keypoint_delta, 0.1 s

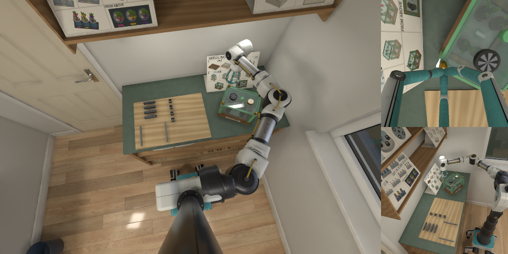R 291 927 709, 0 100 -1, -36 -1 -93, 0, tips 0 -7 199, 5 1 200, -5 1 200. Base. Camera 1164, 0 93 36, 100 0 0

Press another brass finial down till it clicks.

R500509502500500501500500501t500504498i494496497m506496497 B500500500
